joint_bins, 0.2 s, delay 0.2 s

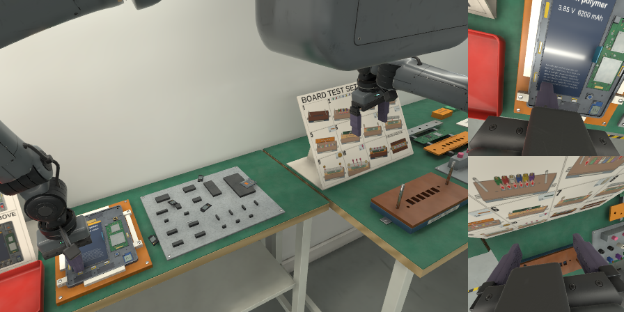R joints -35 10 8 135 3 -100 -1, 239 -350 174, 1 -20 -98, -4 -98 20, 94. L joints 28 78 -84 91 -28 -12 96, 276 521 25, 11 0 -99, 1 -100 0, 0. Torso joints 597. Base. Camera -362 405 587, 78 -38 -49, -46 -89 -6

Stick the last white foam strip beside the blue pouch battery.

128 128 128 128 128 128 128 255 129 132 129 133 125 128 129 57 128 128 128 128
